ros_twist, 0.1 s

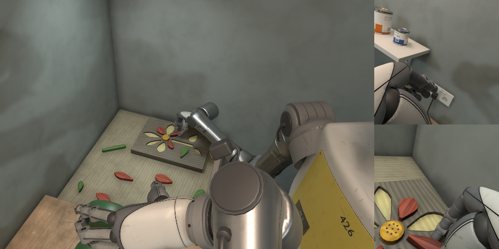R 307 -742 44, 27 10 -96, 34 -94 0, 7, tips 16 34 134, 17 65 135, 7 49 68, -11 46 60. L 512 -24 629, 34 -72 -60, -91 -42 0, 104, tips 9 10 133, 25 -112 135, 6 -113 135, -11 -113 131. Camera 475 233 1039, -15 -71 -69, -99 13 9

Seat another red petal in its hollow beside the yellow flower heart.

right_twist: {linear: {x: 0.000, y: 0.000, z: 0.000}, angular: {x: 0.03, y: -0.03, z: 0.00}}
right_gripper: {position: 0.000}
right_thumb: {thumb_x: -0.014, thumb_y: -0.039, thumb_z: 0.013}
right_index: {index_x: -0.012, index_y: 0.032, index_z: 0.017}
right_middle: {middle_x: 0.000, middle_y: 0.000, middle_z: 0.000}
right_ring: {ring_x: 0.000, ring_y: 0.000, ring_z: 0.000}
left_twist: {linear: {x: 0.000, y: 0.000, z: 0.000}, angular: {x: 0.00, y: 0.00, z: 0.00}}
left_gripper: {position: 0.104}
left_thumb: {thumb_x: 0.000, thumb_y: 0.000, thumb_z: 0.000}
left_index: {index_x: 0.000, index_y: 0.000, index_z: 0.000}
left_middle: {middle_x: 0.000, middle_y: 0.000, middle_z: 0.000}
left_ring: {ring_x: 0.000, ring_y: 0.000, ring_z: 0.000}
